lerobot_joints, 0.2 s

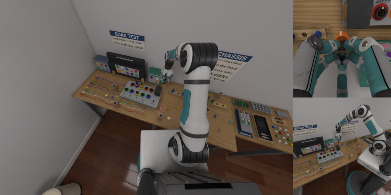R joints 0 38 90 -1 52 -12, 653 -4 216, 0 -1 -100, 98 21 0, 21, tips 0 -19 146, 17 -6 146, 11 15 146, -11 15 146, -18 -5 147. Torso joints 769. Base. Camera 13 186 902, 55 -1 -84, -2 -100 0
{"j1.pos": 0.3, "j2.pos": 38.4, "j3.pos": 89.8, "j4.pos": -0.6, "j5.pos": 51.8, "j6.pos": -12.1, "grip.pos": 13, "thumb_x.pos": 0.0, "thumb_y.pos": -19.1, "thumb_z.pos": 145.9, "index_x.pos": 17.4, "index_y.pos": -5.9, "index_z.pos": 146.2, "middle_x.pos": 10.9, "middle_y.pos": 14.9, "middle_z.pos": 146.3, "ring_x.pos": -10.7, "ring_y.pos": 14.9, "ring_z.pos": 146.0, "little_x.pos": -18.0, "little_y.pos": -5.4, "little_z.pos": 146.5, "t1.pos": 768.9, "forward.pos": 0.0, "left.pos": 0.0, "turn_left.pos": 0.0}

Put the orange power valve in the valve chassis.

{"j1.pos": -4.8, "j2.pos": 38.9, "j3.pos": 87.6, "j4.pos": 0.0, "j5.pos": 53.6, "j6.pos": -4.5, "grip.pos": 4, "thumb_x.pos": 0.0, "thumb_y.pos": -5.2, "thumb_z.pos": 138.6, "index_x.pos": -1.6, "index_y.pos": 1.1, "index_z.pos": 134.2, "middle_x.pos": -1.7, "middle_y.pos": -2.4, "middle_z.pos": 133.9, "ring_x.pos": 0.8, "ring_y.pos": -1.5, "ring_z.pos": 134.6, "little_x.pos": 3.4, "little_y.pos": 0.1, "little_z.pos": 133.6, "t1.pos": 768.9, "forward.pos": 0.0, "left.pos": 0.0, "turn_left.pos": 0.0}
